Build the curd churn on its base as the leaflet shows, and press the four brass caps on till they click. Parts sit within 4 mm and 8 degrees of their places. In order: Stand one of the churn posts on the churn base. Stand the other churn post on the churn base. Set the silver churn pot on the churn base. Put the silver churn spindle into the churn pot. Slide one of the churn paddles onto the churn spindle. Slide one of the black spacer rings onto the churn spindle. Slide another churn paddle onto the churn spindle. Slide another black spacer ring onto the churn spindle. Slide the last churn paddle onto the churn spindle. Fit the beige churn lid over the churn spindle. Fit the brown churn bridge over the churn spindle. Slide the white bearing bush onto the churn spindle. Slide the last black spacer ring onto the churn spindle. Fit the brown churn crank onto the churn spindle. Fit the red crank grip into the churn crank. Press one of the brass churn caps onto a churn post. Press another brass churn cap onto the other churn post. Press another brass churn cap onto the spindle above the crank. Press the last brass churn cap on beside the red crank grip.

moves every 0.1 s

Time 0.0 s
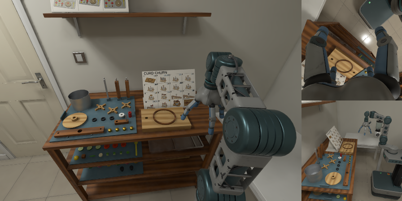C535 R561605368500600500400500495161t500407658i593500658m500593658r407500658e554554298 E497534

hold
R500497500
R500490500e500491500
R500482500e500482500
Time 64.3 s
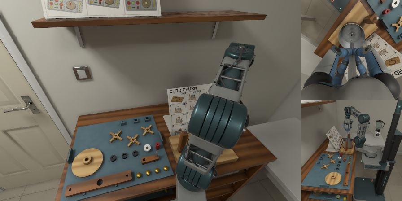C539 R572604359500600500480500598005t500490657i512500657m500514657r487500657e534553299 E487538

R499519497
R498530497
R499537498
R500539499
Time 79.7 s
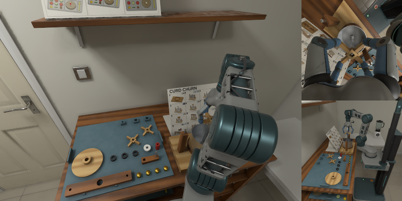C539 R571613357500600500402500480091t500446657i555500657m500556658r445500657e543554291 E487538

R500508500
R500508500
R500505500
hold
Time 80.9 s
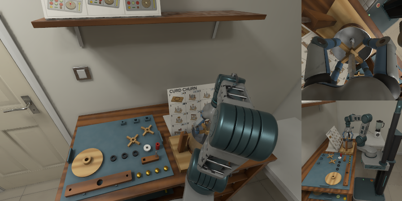C539 R571632358500600500402500480091t500446657i555500657m500556658r445500657e543553292 E487538

R500510499
R500505500
hold
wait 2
Rt500506499i490500499m500490499r510500499
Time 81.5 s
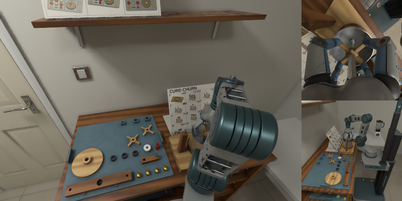C539 R571634358500600500402500480092t500446657i555500658m500557658r444500657e543553293 E487538

Rt500501500i499500500m500499500r499500500
Rt500498500i502500500m500502500r498500500
Rt500496500i504500500m500504500r496500500
Rt500493500i506500500m500506500r494500500
Rr495500500
Ri503500500m500502500r498500500
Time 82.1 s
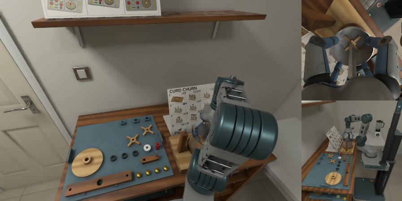C539 R571634358500600500402500480104t500439657i561500658m500562658r439500657e543553293 E487538

Rt500499500
Rm500499500
hold
hold
R500493500t500512500i488500500m500489500r512500500
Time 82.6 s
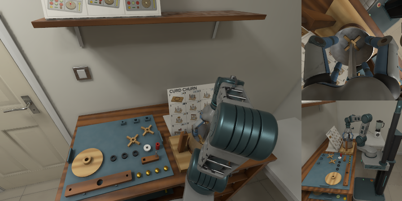C539 R571634358500600500402500480104t500439657i561500658m500562658r439500658e543553293 E487538

R500485500m500488500
R500475500t500512500i488500500m500488500r512500500
R500470500t500512500i488500500m500488500r512500500
R500470500t500512500i488500500m500487500r512500500
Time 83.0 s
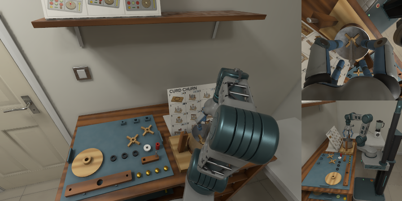C539 R571623358500600500402500480071t500456657i545500658m500546658r455500658e543554291 E487538

R499474501t500512500i487500500m500487500r512500500
R495477504t500507500i492500500
R488481507t500506498i490500497m500490497r510500497
R475486513499501500500t500504500i495500500m500495500r505500500
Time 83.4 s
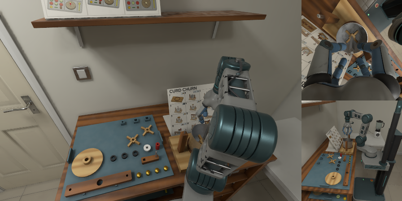C539 R567614360500600500402500480048t500467656i533500657m500533657r467500656e542554292 E487538

R462492518499502500500t500506498i491500497m500491497r509500497
R452498518500504500500t500512496i482500493m500481493r518500493
R447504513500506500500t500501500i497500500m500497500r503500500
R445510504500509500500t500504499i493500498m500493498r506500498
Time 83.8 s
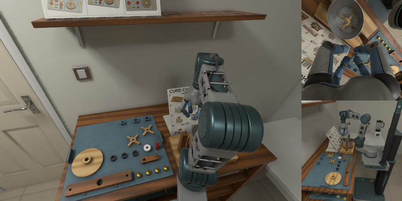C539 R547614366500600499401500488030t500473655i523500654m500522654r477500654e538553295 E487538

R446514497500511500500t500493503i511500504m500511504r490500504
R447517490500512501500i509500503e479503488
R448518487501513501500r492500503e479503486
R449520486501515501500
